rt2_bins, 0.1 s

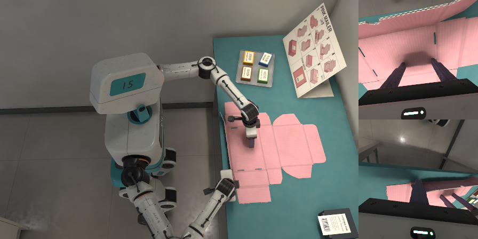R 450 -188 912, 23 38 -90, -8 93 37, 0. L 565 44 896, 15 0 -99, -1 100 0, 90. Base. Camera 275 -613 2329, -4 47 -88, 100 -1 -5

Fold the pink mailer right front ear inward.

0 140 137 131 128 128 128 255 128 128 128 128 128 128 76 128 128 128
